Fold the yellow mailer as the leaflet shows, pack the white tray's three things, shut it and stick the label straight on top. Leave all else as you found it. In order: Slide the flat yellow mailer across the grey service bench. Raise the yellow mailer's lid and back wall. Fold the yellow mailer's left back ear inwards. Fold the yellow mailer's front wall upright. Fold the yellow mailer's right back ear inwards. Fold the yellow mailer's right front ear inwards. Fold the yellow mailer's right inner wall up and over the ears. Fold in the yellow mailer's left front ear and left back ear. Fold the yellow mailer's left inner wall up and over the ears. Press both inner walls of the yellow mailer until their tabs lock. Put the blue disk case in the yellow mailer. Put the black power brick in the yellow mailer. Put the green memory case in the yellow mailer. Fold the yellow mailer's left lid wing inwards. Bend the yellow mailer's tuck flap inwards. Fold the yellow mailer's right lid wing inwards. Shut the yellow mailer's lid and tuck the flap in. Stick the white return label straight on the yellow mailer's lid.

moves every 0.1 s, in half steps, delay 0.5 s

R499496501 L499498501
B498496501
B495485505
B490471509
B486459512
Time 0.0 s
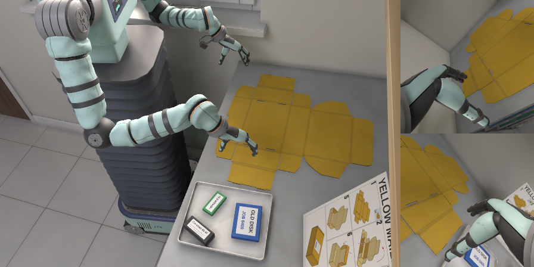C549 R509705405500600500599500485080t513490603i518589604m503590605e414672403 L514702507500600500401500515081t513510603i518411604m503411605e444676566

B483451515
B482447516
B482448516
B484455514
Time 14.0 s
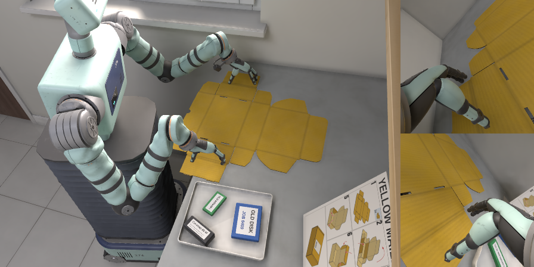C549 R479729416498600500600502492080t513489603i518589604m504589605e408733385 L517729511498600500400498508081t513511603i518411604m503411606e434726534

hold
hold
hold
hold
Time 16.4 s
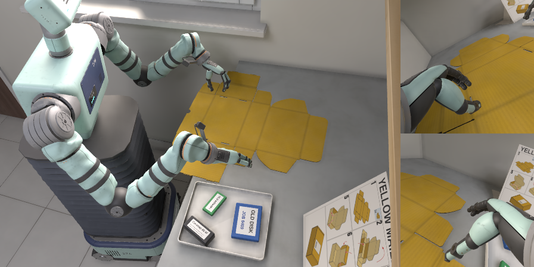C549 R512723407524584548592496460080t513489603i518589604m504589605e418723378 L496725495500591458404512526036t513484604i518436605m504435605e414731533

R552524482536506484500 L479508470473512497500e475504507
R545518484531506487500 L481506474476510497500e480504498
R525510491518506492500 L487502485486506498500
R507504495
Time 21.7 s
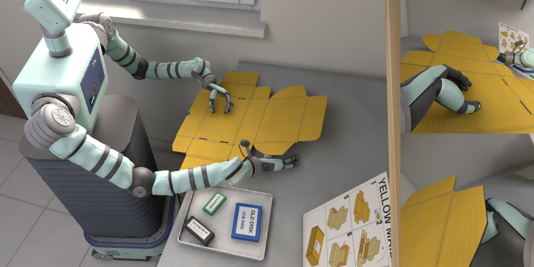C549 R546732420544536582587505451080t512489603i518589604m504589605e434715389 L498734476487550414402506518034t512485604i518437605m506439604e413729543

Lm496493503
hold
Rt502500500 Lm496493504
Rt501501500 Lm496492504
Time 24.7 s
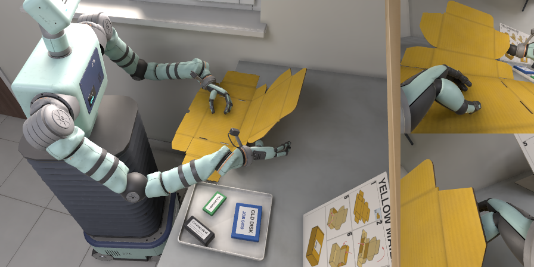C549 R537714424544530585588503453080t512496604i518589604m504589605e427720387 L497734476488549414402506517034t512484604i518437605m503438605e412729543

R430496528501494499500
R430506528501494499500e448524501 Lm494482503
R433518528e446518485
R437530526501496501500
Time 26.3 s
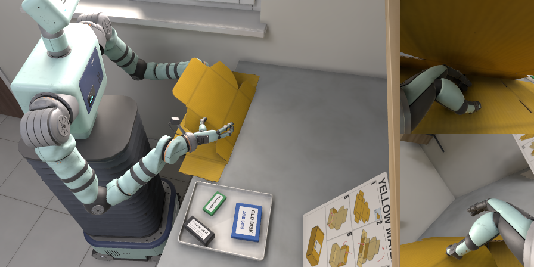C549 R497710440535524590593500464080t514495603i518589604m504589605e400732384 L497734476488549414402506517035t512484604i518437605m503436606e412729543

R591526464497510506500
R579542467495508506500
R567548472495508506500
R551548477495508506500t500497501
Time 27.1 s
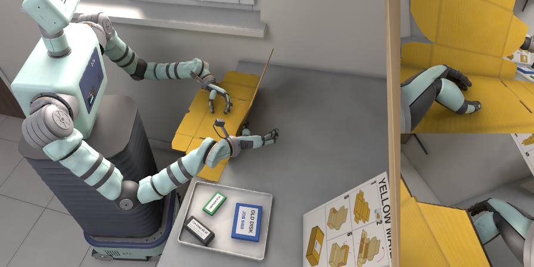C549 R533710425542528586590503456080t512494603i518589604m504589605e427718380 L497734476488549414402506517035t512484604i518437605m503437605e412729543

hold
hold
R504500498
R506502500
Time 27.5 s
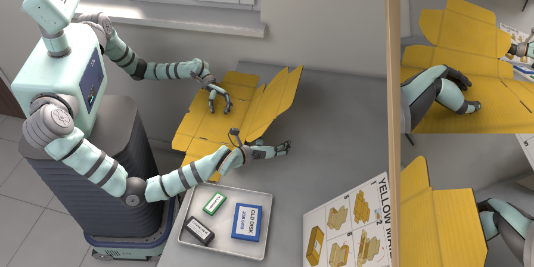C549 R540717423544530585588504453080t513490603i518589604m504589605e430716381 L497734476488549414402506517035t512484604i518437605m503437605e412729543

R506502500
hold
hold
hold
Le496510475
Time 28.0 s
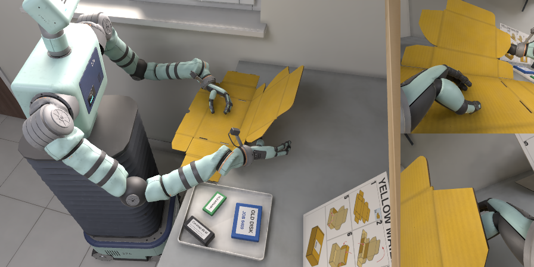C549 R540717423544530585588504453080t513489603i518589604m504589605e430716381 L497734476488549414402506517035t512484604i518437605m503437605e412729543

L503514497e489518447
Le489520432
Le492516427
Le493512437
hold
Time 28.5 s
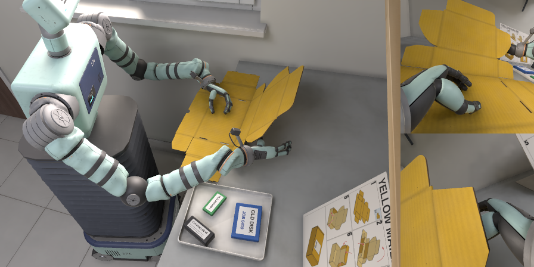C549 R540717423544530585588504453080t513489603i518589604m504589605e430716381 L497734476488549414402506517035t512484604i518437605m503436605e412730541

Lm494485503
Lm494486503
hold
hold
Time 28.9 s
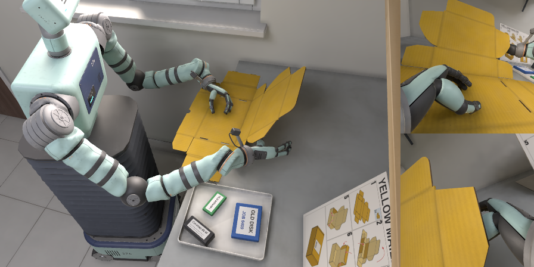C549 R540717423544530585588504453080t513490603i518589604m504589605e430716381 L497734476488549414402506517036t512484604i518437605m503435605e410733527

Lm494487502
hold
R500500497t500507501i500494501m500498500
R493500478t500513501i500489501m500492500 Lm494488502
R484498452t499516501i500485501m500488500
R472496427499500501500t499513500i500487500m500488500
R457494420496500502500t500513500i500488500m500488500 L500512497
R436490457490500505500t500506500i500489500m500488500 L500496497m494488503e505498513
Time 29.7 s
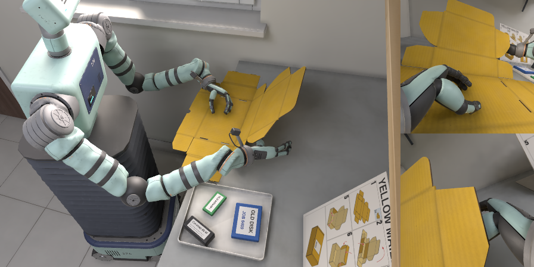C549 R540717423544530585588504453080t513490603i518589604m504589605e430716381 L497734476488549414402507517036t512484604i518437605m503435606e410733526

R414484508485498510500t500507500i500495500m500488500 L503476500504502504500e515492533
R404478536483500512500i500496500m500495500 L522462515512500505500m496492502e541480541
R401476548481500512500t500499500i500499500m499500500 L539454531520500508500m503505499
R407482559479498514500t501507499i500493499m500499499 L548460536527500509500m505511497
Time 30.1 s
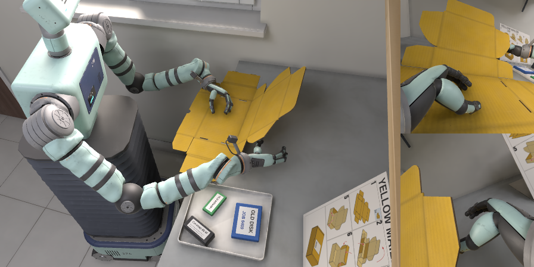C549 R535716411544532584588504452055t513507604i518572605m504577605e423717370 L498734476488549414402507517035t512484604i518437605m503436605e410733526

R416490570478496515500t500501500i500499500m500498500 L555468537529498510500m504510497
R435504582479494516500t500505500i500497500 L561472537529498510500m502506498
R454514594480492519500t500499500i500503500 L561474537530498509500
R461518601480492519500t500499500i500502500m500499500 L559474536530498509500
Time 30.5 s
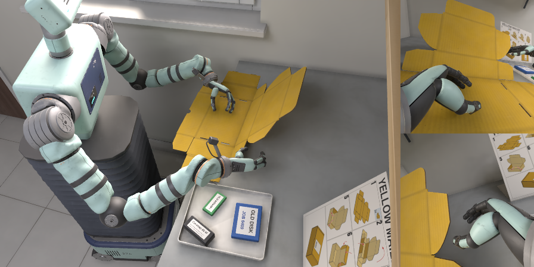C549 R517714412542544580587505451038t513514604i518564605m504565605e411723368 L502729478486554417402502518041t512484604i518437605m498425608e418729534

R463520599480492519500 L558474537530498509500e569440502
R468524596480492519500e543492554 L558472537530498509500
R480530593480490519500e554480539 L558472535530498509500
R493538584481490518500e565466524 L562478530529498507500
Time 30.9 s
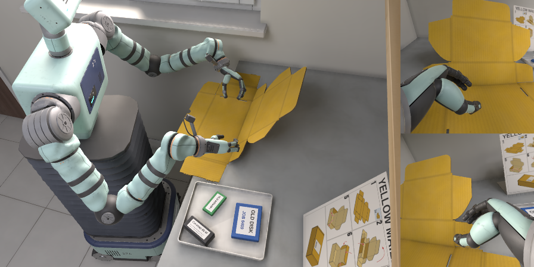C549 R501714427534561572588508453032t513517604i518561605m504564605e412726376 L514723486482570431402491516035t512484604i518437605m503436605e436718541

R504544575484492518500e568456514 L566488526526498507500
R511544559486494515500e557460515 L564506510517498505500
R507540545490494510500e544466511 L556526495508500500500
R504534525496496504500e527480500 L525542491504500498500
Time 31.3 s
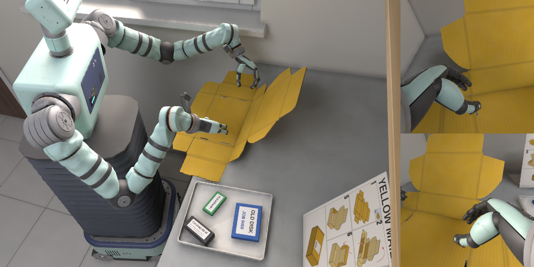C549 R493720449520575563589513456034t513516604i518563605m504563605e421725388 L528718496477582447403480512035t512484604i518437605m503437605e451703541

R500524506499498501500 L490548493
R494518500 L470548497
Rm499503503 L465538500
Rm499504504 L460514502498500496500
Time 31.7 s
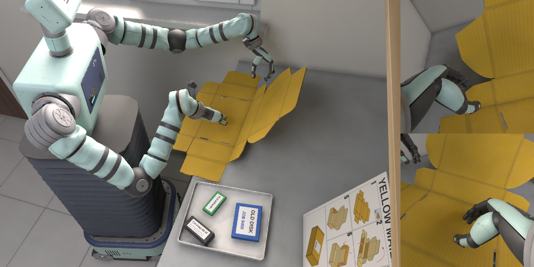C549 R494731464507584553589518459034t513516604i518563605m504563605e433716392 L542718500472587460404473507035t512484604i518437605m503437605e462689533

Rm497504504 L455486505497500492500
Rm497505505 L448470503494498489500
L442468501490498488500
Rm497507505 L439472490487500485500
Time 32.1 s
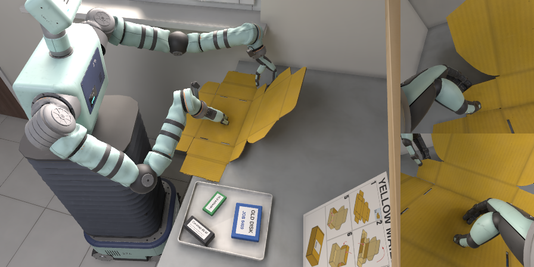C549 R495734466507585552590518460033t513516604i518563605m505561602e434715392 L541728499473588461404474507035t512484604i518437605m503437605e458696534

Rm497507505 L442478477485500484500
Rm497508505 L456484459485500486500
Rm496508505 L468490446491500492500i501503499
Rm496508505 L484496444497500494500
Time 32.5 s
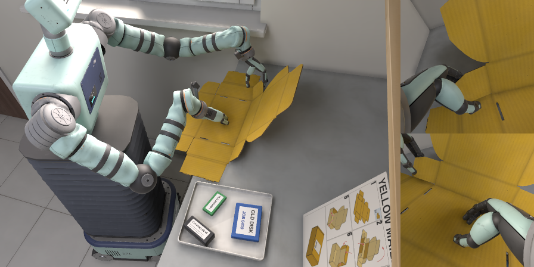C549 R495734466507585552590517460033t513516604i518563605m505560603e434715391 L530726500480589458402481506036t512484604i517436606m503437605e448706543

Rm495509505 L498498449
Rm495509505 L502498469i500501500
Rm495510505 L501498490
hold
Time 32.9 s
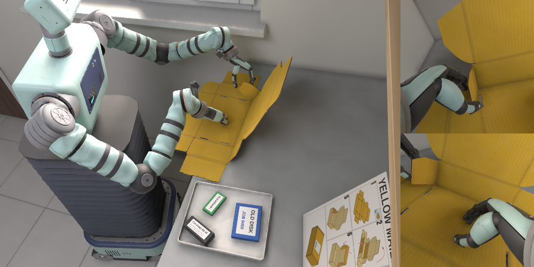C549 R495734466507585552590517460033t513516604i518563605m505561604e434715391 L520722494490586450401493507036t512484604i517436606m503437605e439714544

Rm495511505 Li500499500
Rm495512505
Li500499501
Rm495512505 L501498499i500499501
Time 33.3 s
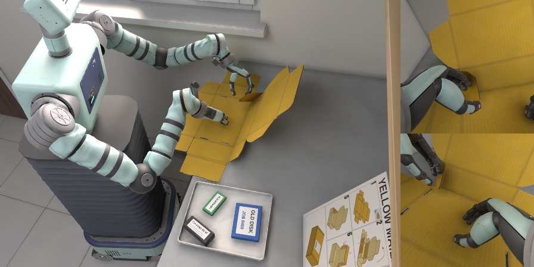C549 R495733466507585552590517460033t513516604i518563605m504561604e434715392 L519722485492586449400495507034t513484604i518438605m503437605e440715541

Rm495513505 L504500498
hold
R497520500m495514505
hold
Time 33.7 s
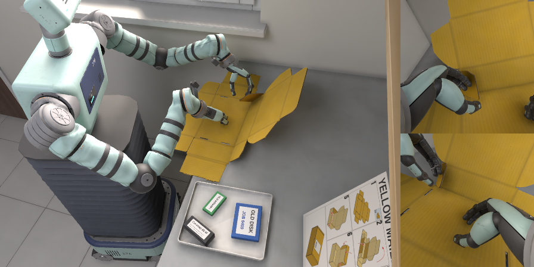C549 R495733466507585552590517460033t513516604i518563605m503561605e434715392 L519722485492586449400495507035t513484604i518438605m503437605e440715540

hold
Rm495515504 Li499499500e498506485
Rm495516504 Le496516463
Le494522451
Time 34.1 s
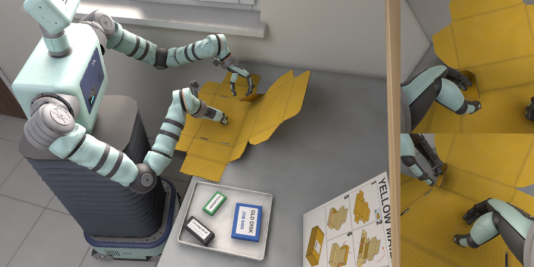C549 R495733466507585552590517460033t513516604i518563605m503561605e434715392 L519722485492586449400495507035t513484604i518437606m503437605e440715540

Rm495517504 Le494518451
hold
Rm495518503 Li501500499
hold
hold
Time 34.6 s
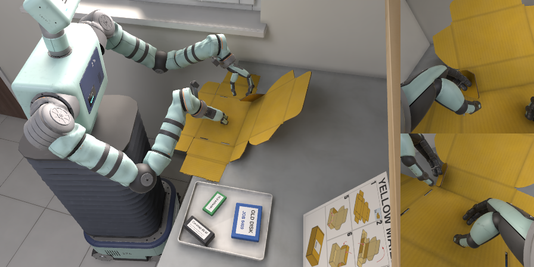C549 R495733466507585552590517460033t513516604i518563605m503561605e435715392 L519722485492586449400495507035t513484604i517437606m503437605e439718534

Rm496518504
L501498501t500504500i500496500m500497500
R499514499m496519504 L511494521t500508500i501491500m500493500
R499510499 L523494546500500503500i500490500m500493500
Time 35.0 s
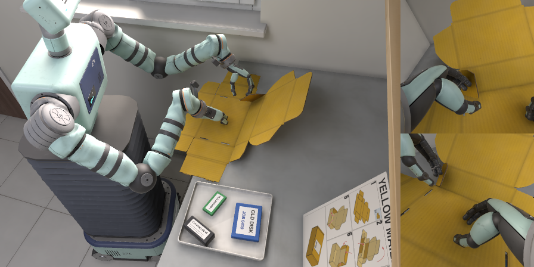C549 R495733466507585552590517460034t513516604i518563605m503562605e434715392 L519722485492586449400495507035t513484604i518437605m503437605e438719530

L532502568506502508500i500492500
R500512500 L528508578513504512500i500498500e527468527
L489508571516508504500i500502500
L440506553515512492500
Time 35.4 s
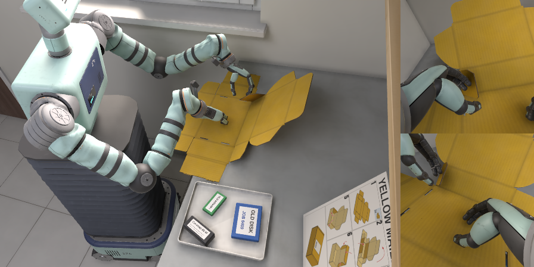C549 R495733466507585552590517460034t513516604i518563605m503562605e434715392 L520722487492586449400495507042t512488604i518433605m503434605e439718532

Rm497519503 L412506527511514488500
L402508497506514484500
L403510473504510481500e411552499
L404514460502506477500e400554481
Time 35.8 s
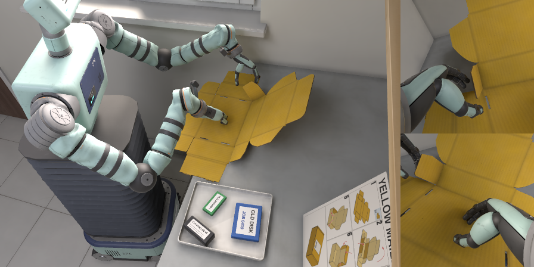C549 R495733466506585552590518460034t513516604i518563605m503563606e434715392 L523723503486589456401489510051t512492604i518427605m503429605e441714538

Rm498518502 L408518464500502467500e377554474
L410520474500498459500e352548466
L416518485500494456500
Rm498518503 L425518493501490455500e336508477
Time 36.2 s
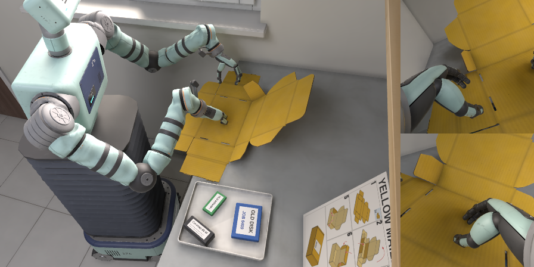C549 R495733466506585552590518460035t513516604i518563605m503564606e434715392 L503725505494593463402501518051t512492604i518429605m503429605e424724544

Rm498517503 L435522491501490455500e343488491
L443526485500492453500e361474497
L465534470497494456500e402474497
L491538459496498463500
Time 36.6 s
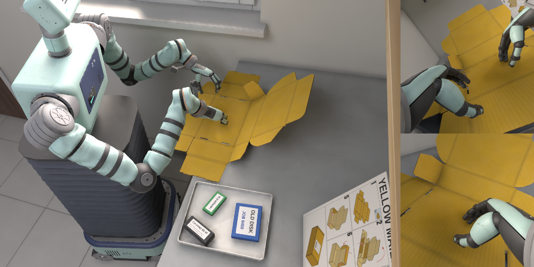C549 R495733466506585552590518460035t513516604i518563605m503564605e435715392 L484729499521591464406529517051t512492604i518429605m503429605e393734537

L514528464498500476500
L529514475498500490500
Rm498516502 L528502485
L521494492500502503500
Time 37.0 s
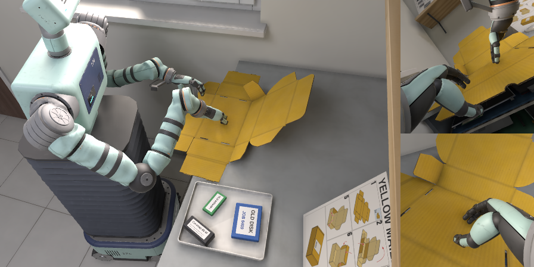C549 R494733466506585552590518460035t513516604i518563605m504564605e435715392 L473735496553578466420559511051t512492604i518429605m503429605e364730535

Rm498516503 L517480494499506516500
L514466494497512530500e559508536
Rm497515503 L515462492497514538500e581506545
L521464489497514541500t501497500e596506532
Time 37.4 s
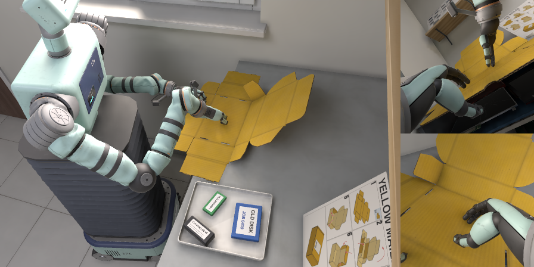C549 R494733466506585552590518460035t513516604i518563605m504564605e434715392 L478739490562571465427568510051t512492604i518429605m503429605e366731531

L524468486499514540500
Rm497513503 L526472483500512541500t502495500
L530476482502512542500t502494501i500501501
Rm497512503 L533482482502512542500t502493501
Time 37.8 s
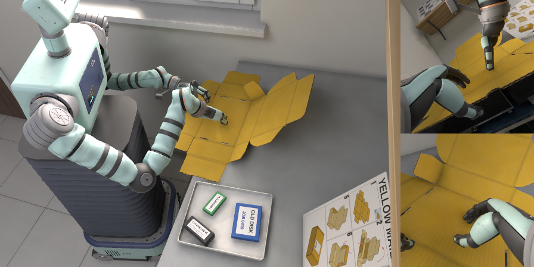C549 R494733466506585552590518460035t513516604i518563605m504565605e434715392 L480734489544580460417553515054t512495604i518429605m503429605e378733537

Rm497511503 L535488480502510542500t502492501
L535494480502508542500t502492501
Rm497510503 L535498480502508542500t502492501
L532500483503506538500
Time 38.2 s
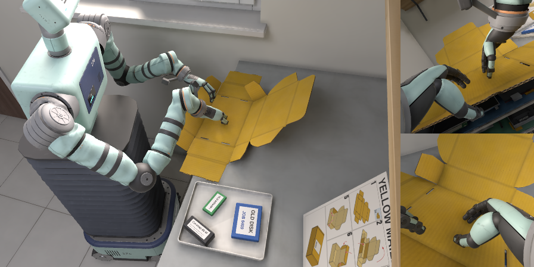C549 R495733466507585552590517460036t513516604i518563605m504566605e434715392 L484728486514589457407527524054t511496604i518429605m503429605e401732540

Rm497510503 L521500489502504524500t501494500
Rm497510503
Rm497510503
Lt500497499
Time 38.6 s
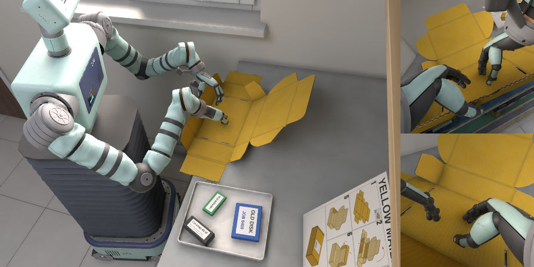C549 R495733466507585552590517460035t513516604i518563605m504565606e435715392 L490727482483589458405496531050t513492605i518430606m503429605e423725541

L501500499500500503500t499500500i500497500m500497500
L507500495503502514500t499507500i500491500m500492500
Rm497509503 L513500495507502522500t499515500i500486500m500487500e542476496
L514502497507504528500t500520497i500488499m500484500e546472494
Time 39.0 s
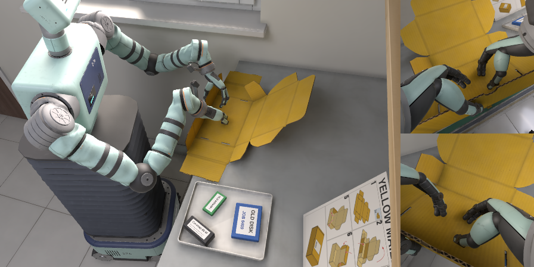C549 R495733466507585552590517460035t513516604i518563605m504564605e435715392 L492727481473587459406486532048t514490605i518430606m503429605e429722541

L513502498507504531500t500517496i500490498e548466495
L513504498508502529500t500511496
Rm497508503 L508506497508502529500
L504506498511502529500t500499500
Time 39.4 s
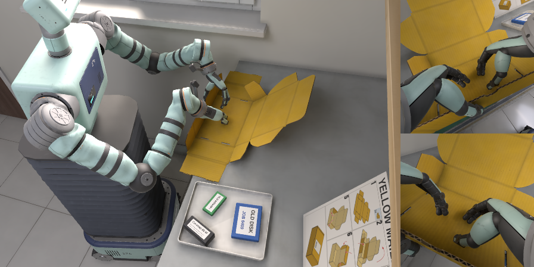C549 R495733466507585552590517460035t513516604i518563605m504564606e435715392 L493727480465586462408477533065t513499605i518420606m503422605e433720541

L503506500511500526500t501496501
L500508500506500517500t501493502
Lt502492503
Lt501491503
